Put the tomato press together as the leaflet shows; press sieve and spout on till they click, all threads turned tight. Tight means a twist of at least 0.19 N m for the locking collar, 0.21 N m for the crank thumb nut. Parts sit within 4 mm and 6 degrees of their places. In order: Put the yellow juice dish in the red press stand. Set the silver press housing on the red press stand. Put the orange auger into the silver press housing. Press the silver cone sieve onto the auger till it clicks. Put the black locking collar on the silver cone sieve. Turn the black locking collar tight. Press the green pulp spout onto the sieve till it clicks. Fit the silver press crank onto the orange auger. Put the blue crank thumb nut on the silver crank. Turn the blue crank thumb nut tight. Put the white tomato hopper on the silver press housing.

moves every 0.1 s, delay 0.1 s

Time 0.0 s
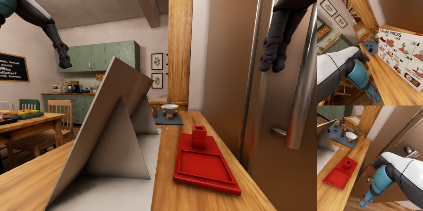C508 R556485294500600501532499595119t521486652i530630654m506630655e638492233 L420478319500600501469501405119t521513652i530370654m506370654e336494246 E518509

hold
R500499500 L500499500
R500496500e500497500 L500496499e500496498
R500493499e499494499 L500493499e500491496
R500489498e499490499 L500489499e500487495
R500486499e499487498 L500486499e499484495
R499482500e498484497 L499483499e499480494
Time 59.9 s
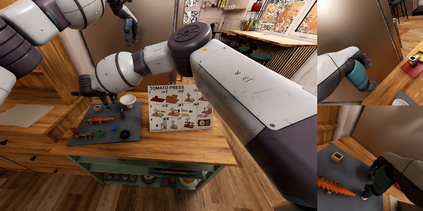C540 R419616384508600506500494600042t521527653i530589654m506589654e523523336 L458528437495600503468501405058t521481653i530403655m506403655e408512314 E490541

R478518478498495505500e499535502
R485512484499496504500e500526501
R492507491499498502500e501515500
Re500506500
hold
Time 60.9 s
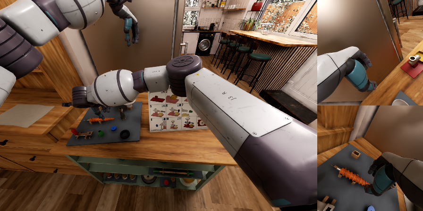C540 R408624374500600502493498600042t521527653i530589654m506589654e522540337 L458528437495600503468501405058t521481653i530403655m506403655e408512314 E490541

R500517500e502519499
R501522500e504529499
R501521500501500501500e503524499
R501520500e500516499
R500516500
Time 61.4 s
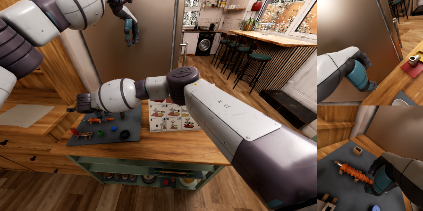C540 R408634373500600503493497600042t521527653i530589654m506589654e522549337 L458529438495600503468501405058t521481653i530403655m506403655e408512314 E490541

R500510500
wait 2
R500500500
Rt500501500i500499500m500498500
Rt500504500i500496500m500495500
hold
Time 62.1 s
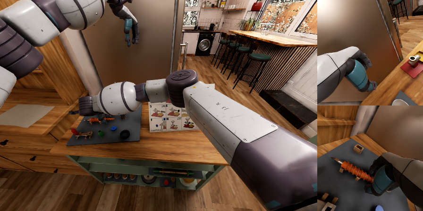C540 R408637374500600503493497600041t521527653i530589654m506589654e522552336 L458529438495600503468501405058t521481653i530403655m506403655e408512314 E490541

Rt500504500i500496500m500495500
Rt500503500i500496500m500495500
Rt500503500i500496500m500495500
Rt500503500i500496500m500495500
Rt500503500i500496500m500495500
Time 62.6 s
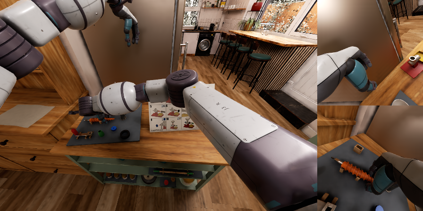C540 R408637374500600503493497600029t522533653i530583654m506581654e522552336 L458529438495600503468501405058t521481653i530403655m506403655e408512314 E490541

Rt500503500i500496500m500495500
Rt500503500i500496500m500495500
Rt500503500i500501500m499500500
Rt500504499i500497499m500498499
Rt501515496i500490497m500494497
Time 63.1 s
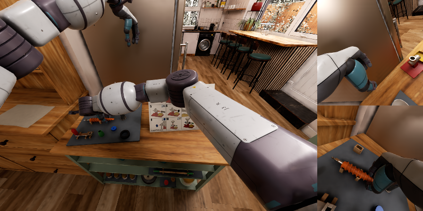C540 R408637374500600503493497600021t522536653i530579655m506576655e522552336 L458529438495600503468501405058t521481653i530403655m506403655e408512314 E490541

Rt502525492i500483495m501490496
Rt503527490i500481493m501489495
Rt503528490i499481493m501489495
hold
Rm500489496
hold
R500498500
R500488500
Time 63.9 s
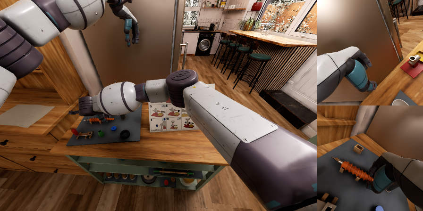C540 R408637374500600503493497600017t521539653i529577654m506575654e522552336 L458529438495600503468501405058t521481653i530403655m506403655e408512314 E490541

R502475501
R508463506
R515457510501500501500
R521452515502500501500
R524453515501499501500
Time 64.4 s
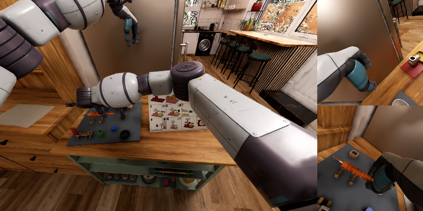C540 R411623376499600504493496600017t522538653i529577654m506574654e527543338 L458529438495600503468501405058t521481653i530403655m506403655e408512314 E490541

R526455516501499501500
R529457517501500501500
R533459517501501501500
R536461517502500501500
R539465516
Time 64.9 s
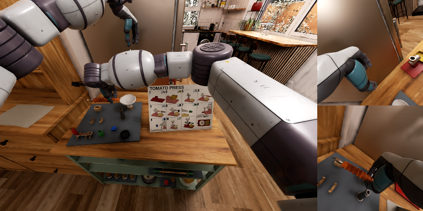C540 R426599385497600507493492599017t522538653i529577654m506574654e544530341 L458529438495600503468501405058t521481653i530403655m506403655e408512314 E490541

R541467516501500501500
R543470517501501501500
R544473517
R546477516
R548478516501501501500
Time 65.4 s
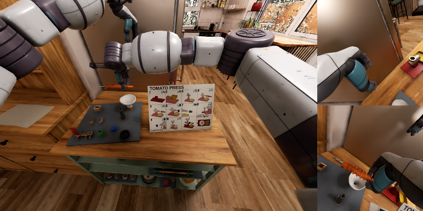C540 R448582394496599510493490599017t522538653i529577654m506574654e567521339 L458529438495600503468501405058t521481653i530403655m506403655e408512314 E490541

R549481516
R550483516
R550485515
R551488515500501500500
R552491515
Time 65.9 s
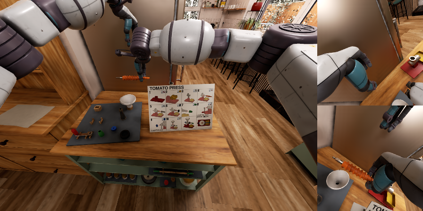C540 R475572403495599511494489599017t522538653i529577654m506574654e590518334 L458529438495600503468501405058t521481653i530403655m506403655e408512314 E490541

R552493515500501501500
R553495515500501501500t502528490e539501482
R553498514500502500500e536502482
R553499514e533503482
R553502514499501500500e533506481
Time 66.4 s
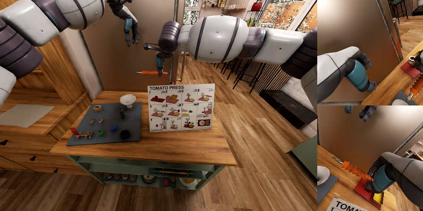C540 R503568411495599511496488599017t522538653i529577654m506574654e611519324 L458528437495600503468501405058t521481653i530403655m506403655e408512314 E490541

R552503514499501500500e529505482
R552508513499502500500e528509482
R552508514e526507482
R552511514499502500500
R551514513499502500500
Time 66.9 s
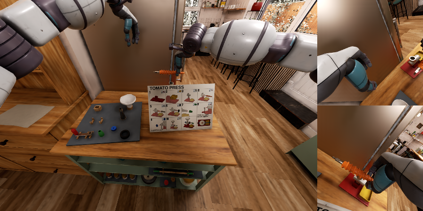C540 R532571418496599510499490599017t522538653i529577654m506574654e627522314 L458529437495600503468501405058t521481653i530403655m506403655e408512314 E490541

R549518512499502500500
R548522513499502500500
R547524513499503499500
R545529512498503499500e512508489
R541533512498503499500
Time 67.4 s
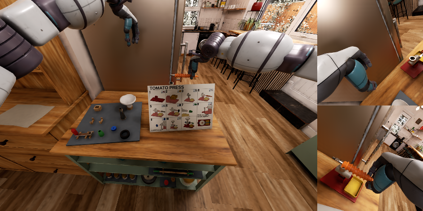C540 R559582425497600507503493600017t522538653i529577654m506574654e637529307 L458528437495600503468501405058t521481653i530403655m506403655e408512314 E490541

R536537511498503499500
R531541510497503499500
R523543509497503499500
R515543508497504499500
R507535506498503499500t501528490
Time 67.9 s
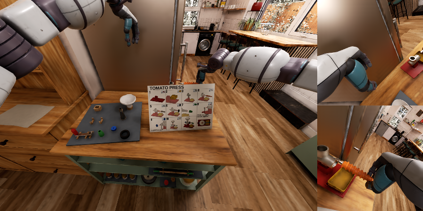C540 R577603430499600502508498600017t522538653i529577654m506574654e638535306 L458528437495600503468501405058t521481653i530403655m506403655e408512314 E490541

R502524504499502499500e494505506
R499511502
R499502500
hold
hold
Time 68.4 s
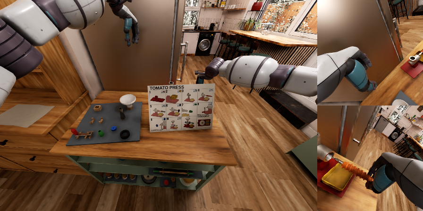C540 R579614432500600500511500599017t521538653i529577654m506574654e636538308 L458528437495600503468501405058t521481653i530403655m506403655e408512314 E490541

R500500500
hold
hold
hold
R493500500500500501500
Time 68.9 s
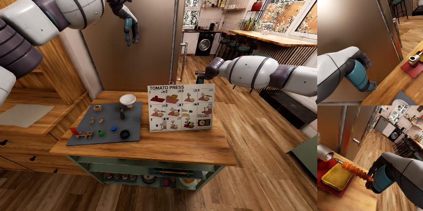C540 R579614432500600500511500599017t521538653i529577654m506574654e636538308 L458528437495600503468501405058t521481653i530403655m506403655e408512314 E490541

R485501500500499502500
R480501501
R479500502500500501500
R480500502
R484500502
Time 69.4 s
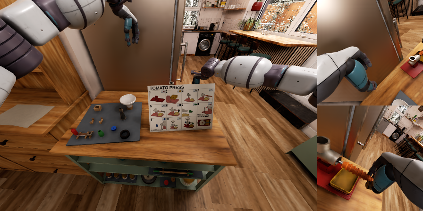C540 R571614433498600500511500599017t521538653i529577654m506574654e633539311 L458528437495600503468501405058t521481653i530403655m506403655e408512314 E490541

R492500501
hold
hold
hold
hold
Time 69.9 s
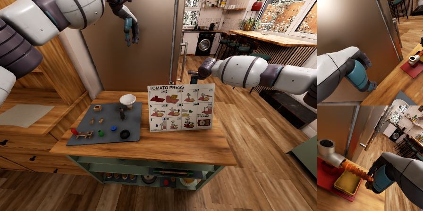C540 R567614433498600500511500599017t521538653i529577654m506574654e631539313 L458528437495600503468501405058t521481653i530403655m506403655e408512314 E490541

hold
R498499500
R496499500
R495499501500500499500
R494500501
R494500501
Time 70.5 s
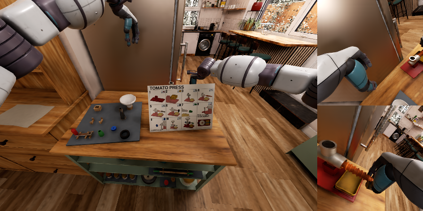C540 R566614433499600500511500599017t521538653i529577654m506574654e630539313 L458528437495600503468501405058t521481653i530403655m506403655e408512314 E490541

R495500500
R495499500
R495500501
R495500501
R494500501
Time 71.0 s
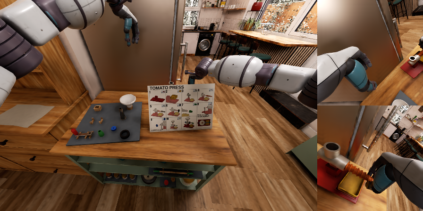C540 R563614434499600500511500599017t521538653i529577654m506574654e629539315 L458528437495600503468501405058t521481653i530403655m506403655e408512314 E490541

R494499501
R494500500
R494500500
R494500501
R495499501
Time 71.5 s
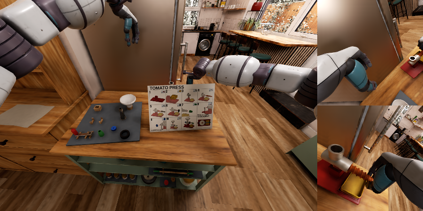C540 R560614434499600500511500599017t521538653i529577654m506574654e627539316 L458528437495600503468501405058t521481653i530403655m506403655e408512314 E490541

R495500501
R494500501
R494500500
R494499500
R494499501e496496503
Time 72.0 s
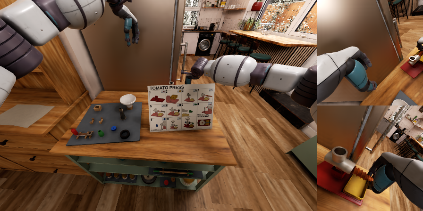C540 R557614434499600500511500599017t521538653i529577654m506574654e625539317 L458528437495600503468501405058t521481653i530403655m506403655e408512314 E490541

R494500501
R495500501
R495500500
R495499500
R494499501
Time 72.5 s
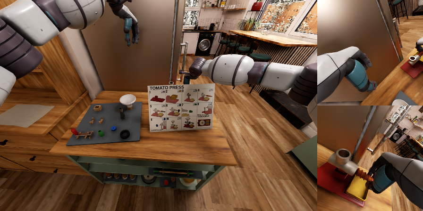C540 R554614435499600500511500599017t521538653i529577654m506574654e623538319 L458528437495600503468501405058t521481653i530403655m506403655e408512314 E490541

R494500501
R494500501
R494500500
R494500500
R495500501
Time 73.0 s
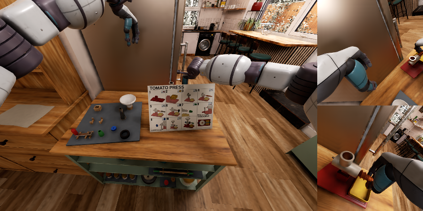C540 R551614435499600500511500599017t521538653i529577654m506574654e621538320 L458528437495600503468501405058t521481653i530403655m506403655e408512314 E490541

R495500501
R494500500
R494500500
R494500501
R494500501
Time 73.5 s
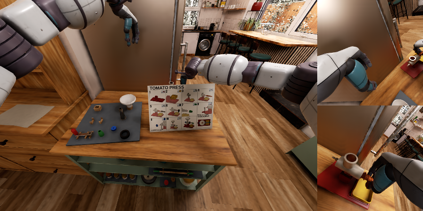C540 R548614435499600500511500599017t521538653i529577654m506574654e620539321 L458528437495600503468501405058t521481653i530403655m506403655e408512314 E490541

R494500501
R496500500
R498500500
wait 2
Rt500514496i501491498m500495498
Rt499500500i500499500m500499500
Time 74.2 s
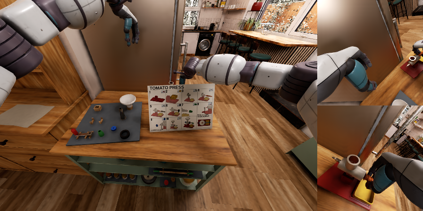C540 R546614436499600500511500599017t521538653i529577654m506574654e618539322 L458528437495600503468501405058t521481653i530403655m506403655e408512314 E490541

Rt500499500i500501500m500501500
hold
Rt500500499i500501500m500501500
Rm500501500
Rt500496500i500505500m500505500
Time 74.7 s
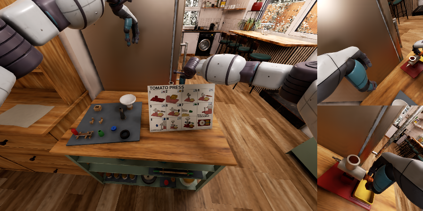C540 R546614436499600500511500599021t521536653i529579654m505576655e618539322 L458528437495600503468501405058t521481653i530403655m506403655e408512314 E490541

Rt500493501i500508500m500510500
Rt500494501m500508500
Rt500498500i501502500
Ri501499500
hold
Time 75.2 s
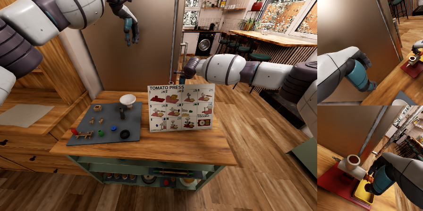C540 R546614436499600500511500599035t521531653i530586654m505585655e618539322 L458528437495600503468501405058t521481653i530403655m506403655e408512314 E490541

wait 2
Lt506497501i500495500m500499500
Lt537479498i501477498m500486502
Lt562452483i504450489m500457501
Lt559429461i507433470m500432489
Lt523419446i506448468m501435477
Lt488435453i504473478m501454472
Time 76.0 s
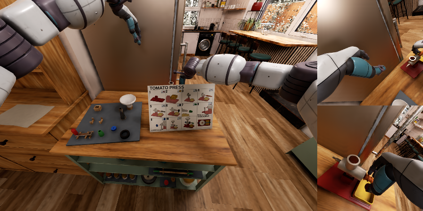C540 R546614436499600500511500599034t521531653i530586654m505585655e618539322 L458528437495600503468501405062t585437638i534351643m505358656e408512314 E490541

Lt481465475i501490490
Lt491491495i501498498m500493493
Lt496504507i501508508m500528519
Lt491514517i502521519m500598521
Lt480521520i503528522m501629474
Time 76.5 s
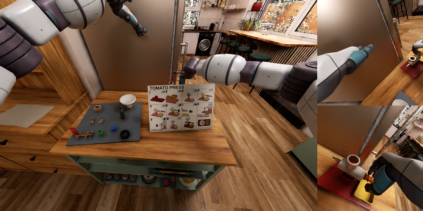C540 R546614436499600500511500599034t521531653i530586654m505585655e618539322 L458528437495600503468501405033t577377596i538326623m506320635e408512314 E490541

Lt471523515i502529519m501596429
hold
Lt487505500i500511505
Lt498503502m500500492
Lt500502501
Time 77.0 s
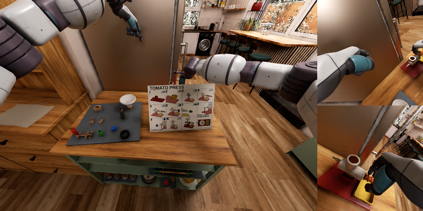C540 R546614436499600500511500599034t521531653i530586654m505585655e618539322 L458528437495600503468501405000t544402617i541362649m507450583e408512314 E490541

R500494500t500496500i500504500m500504499
R500482500t500494500i500506500m500506499 Lt500502499
R495469497500499500500m500505500
R486460493500496500500
R478456489500493500500
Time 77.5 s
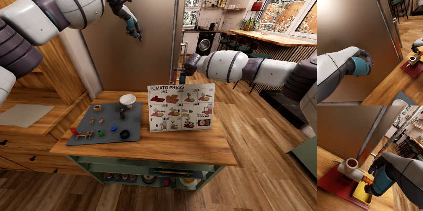C540 R545607435499600500510500599044t521526653i530591654m505591654e619536322 L458528437495600503468501405000t545404617i541364649m507450581e408512314 E490541

R472456486500492500500e496479501
R468459484500491500500e494478502
R465461483500490500500
R463467481499490500500
R460467481499490500500
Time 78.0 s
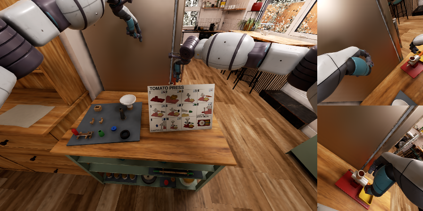C540 R530586428499600500495500600046t521525653i530591654m505591654e617527322 L458529438495600502468501405000t545405617i541364649m507450580e408512314 E490541

R458472479500490500500
R455478478500490500500
R454482478500489500500
R452487477500489500500e480490509
R452493477500489500500e479491509
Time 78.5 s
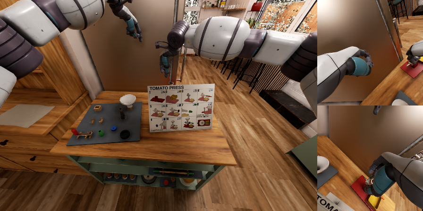C540 R506571417499600500476499597046t521525653i530591654m505591654e610521326 L458529438495600503468501405000t545405617i541364649m507450580e408512314 E490541

R451498476499489500500
R452504476499490500500
R452510477500490500500
R453514477500489501500
R454518477500489501500
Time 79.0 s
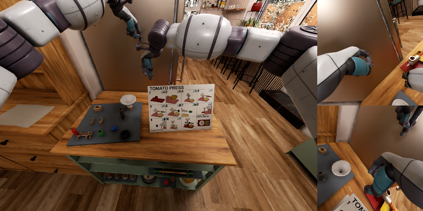C540 R480572404500600500457500590046t521525653i530591654m505591654e597519331 L458529438495600503468501405000t545405617i541364649m507450580e408512314 E490541

R456523479500490500500e474507510
R458528480500490500500
R460531480500491500500
R462533482500491501500
R465537483500491501500
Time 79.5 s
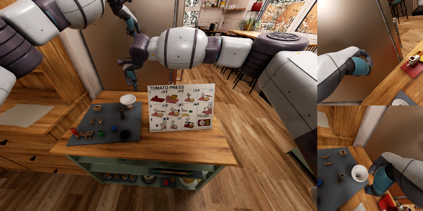C540 R456584392501600500441500580046t521525653i530591654m505591654e583524337 L458528437495600503468501405000t545405617i541364649m507450580e408512314 E490541

R467540484500491500500
R469542485500491500500
R472542486500492500500e479521504
R477538488500494501500e482518503
R483529492501495501500e486515502
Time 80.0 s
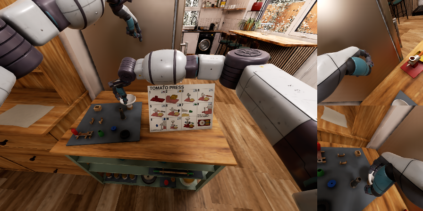C540 R439606383501600500428501569046t521525653i530591654m505591654e570536340 L458528437495600503468501405000t545405617i541364649m507450580e408512314 E490541

R490518495
R497507498500499500500
R500501499
hold
hold
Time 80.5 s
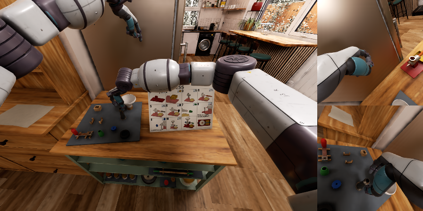C540 R434614381501600500425500566046t521525653i530591654m505591654e565540341 L458528437495600503468501405000t545405617i541364649m507450580e408512314 E490541

hold
R500508500
R500516500500499501500
R500521499
R501521500
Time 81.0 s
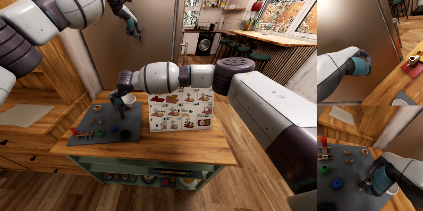C540 R434618381500600500424500565046t521525653i530591654m505591654e566542341 L458528437495600503468501405000t545405617i541364649m507450580e408512314 E490541

R500520500
R500519500
R500518499
R500515500
R500508500
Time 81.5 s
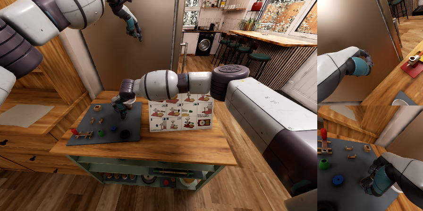C540 R434629380500600500424500565046t521525653i530591654m505591654e565548340 L458528437495600503468501405000t545405617i541364649m507450580e408512314 E490541

hold
hold
Rt500501500i500499500m500498500
R500501500t500505500i500495500m500495500
Rt500508500i500492500m500492500
Rt500510500i500490500m500490500
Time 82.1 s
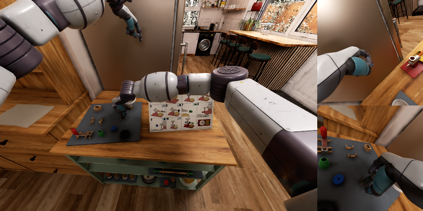C540 R434630380500600500424500565040t521528653i530588654m505588654e565550340 L458528437495600503468501405000t545405617i541364649m507450580e408512314 E490541

Rt500510500i500489500m500489500
Rt500509500i500489500m500493500
Rt500507501i500495500m500495500
Rt501502499i500497499m501498499
Rt502515495i499489496m501495498
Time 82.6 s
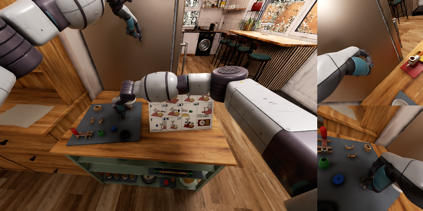C540 R434630380500600500424500565019t521538654i530578655m505577655e565550340 L458528437495600503468501405000t545405617i541364649m507450580e408512314 E490541

Rt503526490i499482493m501491496
Rt502522492i499485494m500493497
Rt502519494i500486495m500494497
hold
hold
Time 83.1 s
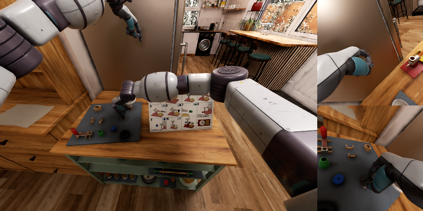C540 R434630380500600500424500565016t522539652i530577654m505575654e565550340 L458528437495600503468501405000t545405617i541364649m507450580e408512314 E490541

R500488500
R500476500
R500467501500501500500t502520493i499485495
R500465502498502500500t501519494i499486496
R503461506494506501500t502522492i499484494m501493497
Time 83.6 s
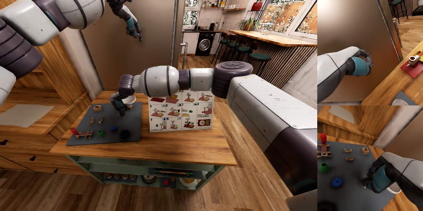C540 R434620381499600500425500566016t522539652i530577654m505575654e566545340 L458528437495600503468501405000t545405617i541364649m507450580e408512314 E490541

R506459511490510501500t502525491i499482493m501492497
R510459514488512501500t503528489i499480492m501491496
R514461515487513501500 L501501500
R519465516487513502500e510484498 L503503499498499496500
R524468517488513502500 L505506498497498492500
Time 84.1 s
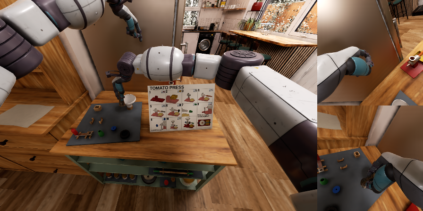C540 R439599386495598481440513579016t522540652i530577654m506575654e568536340 L458529437495600502468501405000t545405617i541364649m507450580e408512314 E490541

R530472518488513502500 L508511497496498488500
R533476518488513503500 L510517496494497486500
R538479520488513503500 L511522495493497484500
R540481519488513503500 L512526495493497483500e489525500
R543484519488513503500 L512531494493497483500e487528499
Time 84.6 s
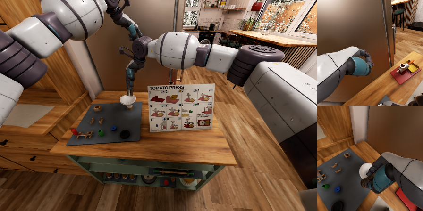C540 R454586395484592464457527586016t522540652i530577654m506575654e578532339 L463536435517598494472499404000t545405617i541364649m507450580e405520314 E490541

R545486519488513503500 L513533493493497483500e486532497
R548489519488513504500 L513536493493497483500e486537495
R550492519488513504500 L515538494494497482500e487540495
R552494520489513504500 L516541493494497482500
R552497519489513504500 L516544493493497483500
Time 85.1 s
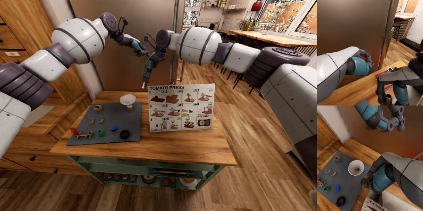C540 R481578405465579450479546586016t522540652i530577654m506575654e592533335 L473556431550585484477495403000t545405617i541364649m507450580e398538313 E490541

R552499518489513504500e524504491 L517544493493497483500
R552501518489513504500e522504491 L519544492493497483500
R552503517489513504500e521506491 L519545492493497483500
R552505516489513505500e520507491 L521544492493497483500
R552506516489513505500 L522544492493496483500
